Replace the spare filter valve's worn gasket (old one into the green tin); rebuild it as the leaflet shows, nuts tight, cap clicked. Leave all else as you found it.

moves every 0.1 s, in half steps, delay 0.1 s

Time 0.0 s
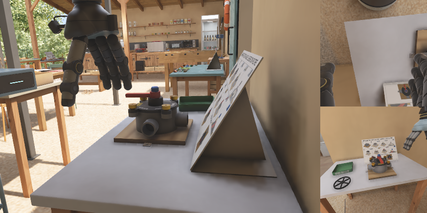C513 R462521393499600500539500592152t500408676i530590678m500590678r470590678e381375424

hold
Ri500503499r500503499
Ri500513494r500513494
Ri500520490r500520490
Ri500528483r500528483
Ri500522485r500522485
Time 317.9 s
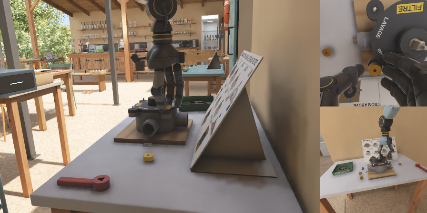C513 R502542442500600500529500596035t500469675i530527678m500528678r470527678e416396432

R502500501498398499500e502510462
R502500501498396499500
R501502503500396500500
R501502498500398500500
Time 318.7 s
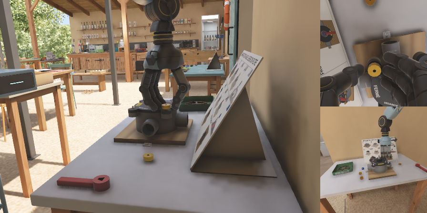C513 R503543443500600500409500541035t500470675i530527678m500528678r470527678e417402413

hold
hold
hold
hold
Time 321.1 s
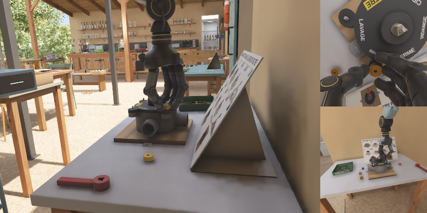C513 R502543442500600500581500558022t500480675i530511675m500526679r470512676e417394440

R502498501500604500500
R502498501500604500500
R502498501500604500500
R502498501500604500500
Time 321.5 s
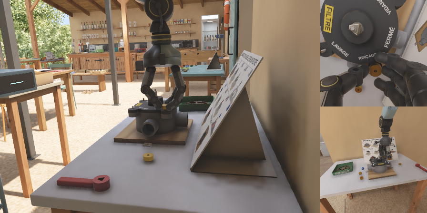C513 R502543443500600500599500489022t500480675i530511675m500525679r470512676e417394449

R503498499500604500500
R503498499500604500500
R503500499502604501500
R503500499500602500500
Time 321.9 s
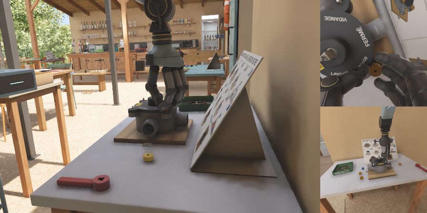C513 R502543444500600500566500425022t500480675i530511675m500525679r470512676e417395459

R502500497500602500500
R501498498500604500500
R502498497502604501500
R502500497502604501500
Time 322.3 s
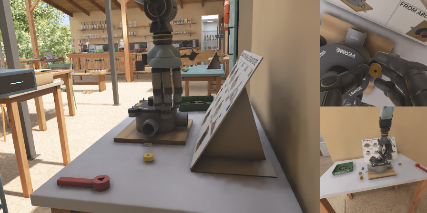C513 R503543444500600500500500400022t500480675i530511675m500525679r470512676e418397468

R502500497500604500500e505520554
R502500497500604500500
R501500498500604500500
R500500496500604500500
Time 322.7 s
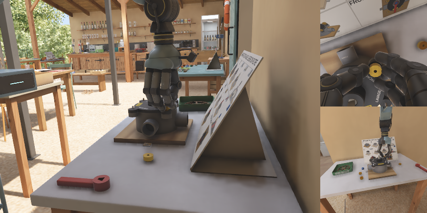C513 R503543443500600500433500426022t500480675i530511675m500525679r470512676e419401478

R500500496500602500500
R499500497500602500500
R499500497501592498500
R501498498500556500500
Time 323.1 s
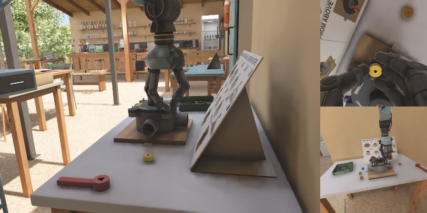C513 R503543443500600500401500489022t500480675i530511675m500525679r470512676e421406488

hold
R500500500500502500500
Rt500511496m500485496r500499500
Rt500510496m500487496
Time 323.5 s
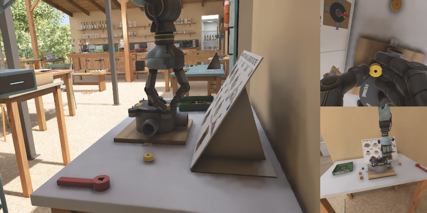C513 R503543443500600500400500505022t500480675i530511675m500526679r470512676e421408491

R498500499500498500500t500504498m500494498
R497498501500496500500t500499500m500501500r500501500
R497498501500470500500i500501500
R499500502500432500500m500501500r500502500
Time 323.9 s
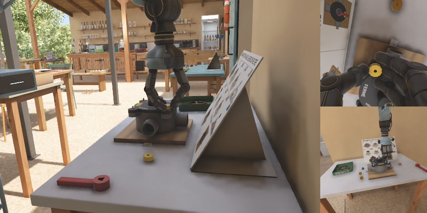C513 R503543443500600500400500502025t500478675i530511675m500526679r470512676e421407491

R498500499500406500500t500499500i500502500m500501500r500502500e495476462
R497498501500398500500t500498500i500503500m500502500r500503500
R496498502500396500500t500494500i500508501m500505500r500508501
R497498501500396500500t500492500i500513502r500511502
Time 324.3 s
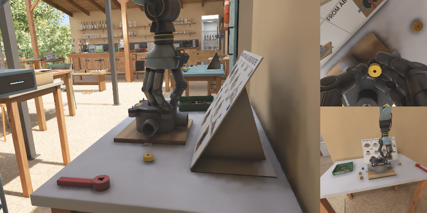C513 R503543443500600500419499442028t500476676i530513675m500528679r470515676e420403484

R498500499500396500500t500494500i500512502m500501499r500510502
R499500502500398500500m500498499r500507501
R497498501500398500500t500499500i500504501m500497499r500504501
R497498501500398500500
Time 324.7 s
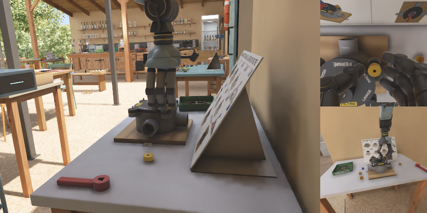C513 R503543443500600500478499402036t500470676i530525677m500530679r470525678e419399474

R498498499500396500500i500502500
R498500499500396500500m500499500r500501500
R497500498500396500500i500501500
R497500498500398500500
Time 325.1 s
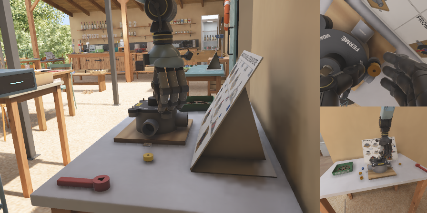C513 R502543443500600499549500413035t500470676i530527678m500528678r470527678e418396464

R498498499500398500500
R499500497500396500500
R499500497500396500500
R499500497500398500500e499498458
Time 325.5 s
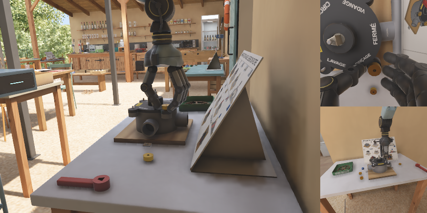C513 R502543443500600499595500468035t500470676i530528678m500528678r470527678e417395454

R499498497500398500500
R499498497500396500500
R500500496500396500500
R501500498499398502500
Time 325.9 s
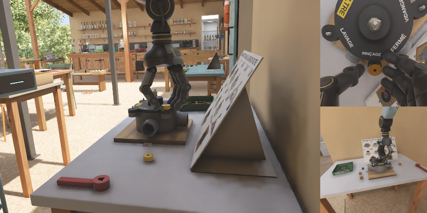C513 R502543442500600500592500539035t500470676i530528678m500528678r470527678e417394445

R503500499499398502500
R503500499500396500500
R501500498500396500500
R500500500500398500500
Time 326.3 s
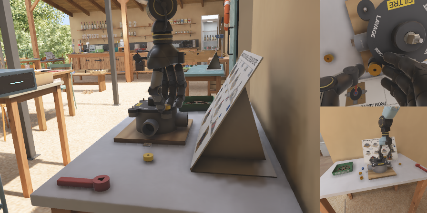C513 R502543442500600500542500591035t500470676i530528678m500528678r470527678e417395435

R500500500500398500500
R501500498500396500500
R503500499500396500500
R502500501500396500500
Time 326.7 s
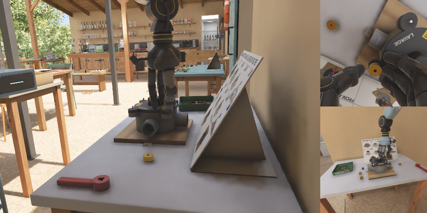C513 R503542442500600500471500596035t500470676i530528678m500528678r470527678e417397425

R502502501500398500500
R500500500500398500500
R501500503500398500500e500516461
R501500503500426500500
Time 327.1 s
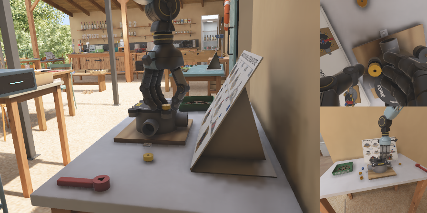C513 R503543442500600500415500552035t500470676i530528678m500528678r470527678e417401415

R501500503500464500500
R500500500
hold
hold
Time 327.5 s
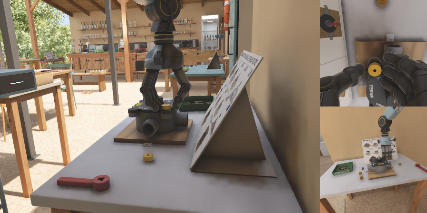C513 R503543443500600500404500529035t500470676i530528678m500528678r470527678e417402412

R500502500500504500500t500502500i500498500m500497500r500498500
R503502499t500506500i500495500m500494500r500494500
R503502499500504500500t500509500i500491500m500491500r500491500
R501500498500504500500t500511500i500489500m500499500r500489500
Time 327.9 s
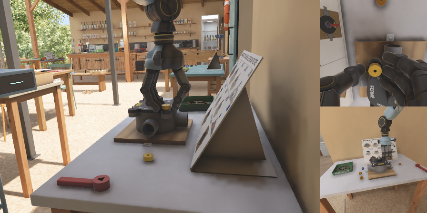C513 R503543442500600500405500531030t500473676i530525678m500526679r470524678e417402412

R501500498500504500500t500501500i500501500m500497499r500501500
R501502498500510500500t500505497i500501499m500494498r500500499
R498500499501540498500t500511494i500498497m500489496r500498497
R498500499499572497500t500516492i500493497m500487496r500493497
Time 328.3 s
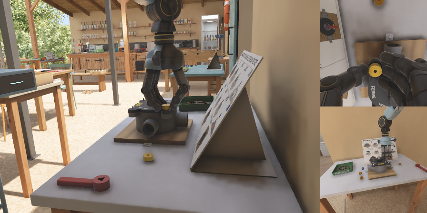C513 R503543442499600500407499537024t500479675i530521677m500526679r470520678e417402412

R498500499500594500500
R498498499500602500500t500516494i500494499m500485496r500494499
R498498499500606500500t500515494
R498498499500606500500m500483496
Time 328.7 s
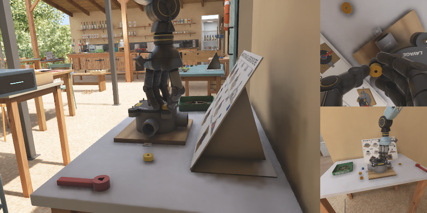C513 R503543442500600500449500586021t500482674i530513675m500526678r470513675e417399420

R497500501500606500500t500515494i500498500m500482495r500498500
R497500501500606500500m500481495
R497500501498606499500
R499500502498604499500
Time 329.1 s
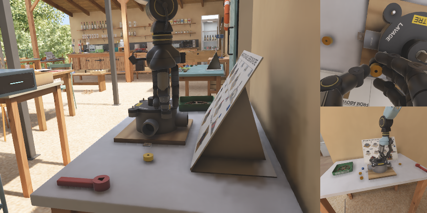C513 R502543442500600501521499598021t500482674i530511675m500526679r470510675e417396429

R499500502498604499500t500516494i500499500r500498500
R499500502500606500500
R501500503500606500500
R501498503500606500500i500498500m500479494
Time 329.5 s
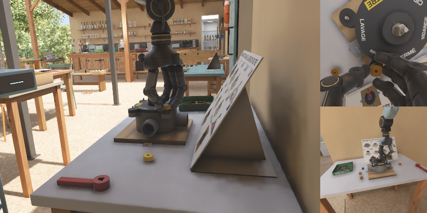C513 R501543442500600501581500558021t500482674i530510675m500527679r470509675e417395439

R502498501500606500500
R502498501500598500500
R503500499500564500500
hold
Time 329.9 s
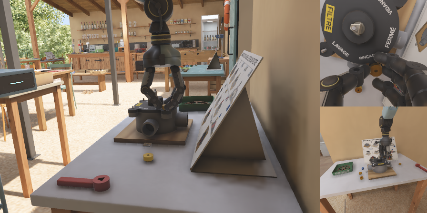C513 R501543443500600500600500492021t500482675i530509675m500526679r470508675e417394449

hold
R502498497499500502500
hold
R502500497
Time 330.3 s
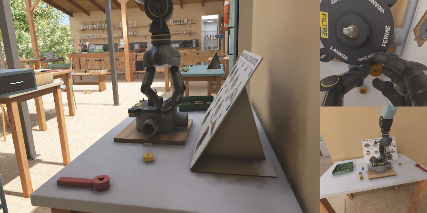C513 R501543443500600500599500487021t500482675i530508675m500526679r470508675e417394450

R502500497500510500500
R502500497500528500500
R501500498500542500500
R501500498500548500500
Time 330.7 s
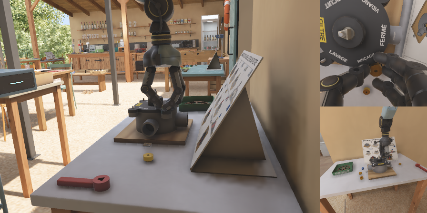C513 R501543443500600500597500474021t500482675i530508675m500526679r470508675e417394451

R502500497500550500500
R502500497500550500500
R503500499500540500500
hold
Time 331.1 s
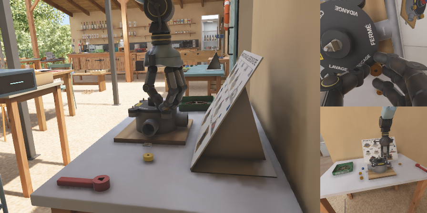C513 R501543444500600500582500443021t500482675i530508675m500526679r470508675e417395456

hold
hold
R500500500m500478493r500499500
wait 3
R501500498t500510497m500486497
R502500497500500500500t500502500m500498500
Rt500499500i500501500m500501500r500501500
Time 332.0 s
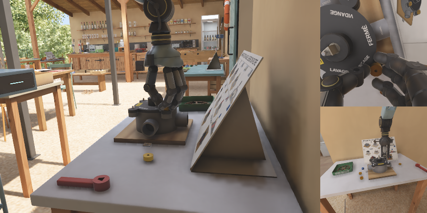C513 R502543444500600500580500440021t500482675i530508675m500526680r470507675e417395457

R502500497500502500500
R501500498t500500499i500502500m500501499r500502500
R500492500500500500500t500500499i500502500m500501500r500502500
R499464502500490500500t500497499i500505500m500504500r500505500
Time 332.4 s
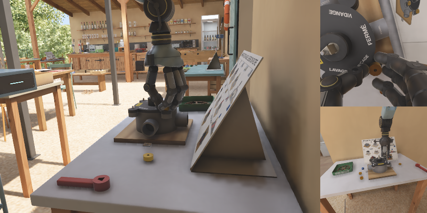C513 R502543443500600500579500439025t500479676i530509675m500527680r470508675e417395457

R499432509500478500500t500492500i500513502m500506500r500514502
R500410532500462500500t500491501i500515503m500505499r500516503
R497414563499450502500i500513503m500501499r500514503
R496450597499444502500m500498499
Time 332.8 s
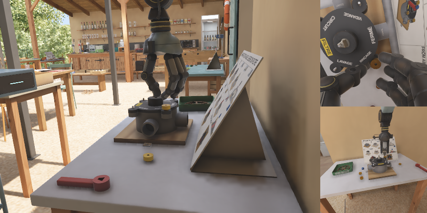C513 R502531446501600500587499451036t500473675i530520676m500532679r470520676e411390456

R494488617499442502500i500504500m500497499
R495520622499442502500i500502500m500497499r500502500
R496528625500442500500
R496532625500444500500
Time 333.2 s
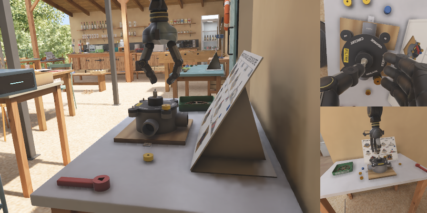C513 R501526467500600500599500489037t500470676i530528678m500530678r470527678e408388461

R496534625500444500500m500499500
R496542621500442500500
R494554613502442501500
R495574595502444501500
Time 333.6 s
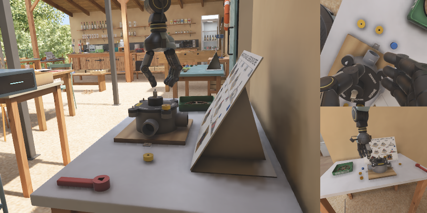C513 R500533492500600499596500529036t500470676i530528678m500529678r470528678e413392468

R497592575501444498500
R498600547501450498500
R500588523501458498500
R500554504501476498500
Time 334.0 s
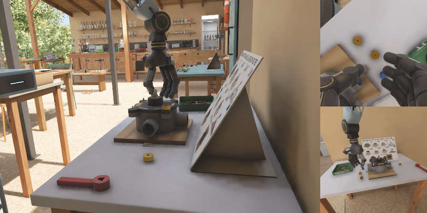C513 R500550508500600499577501563036t500470676i530528678m500529678r470528678e422402474

R500520500
hold
hold
hold
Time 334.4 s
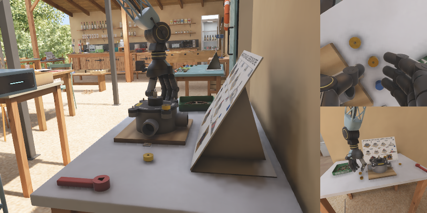C513 R500557509500600500570500571036t500470676i530528678m500529678r470528678e426406474

hold
hold
R499500497
hold
hold
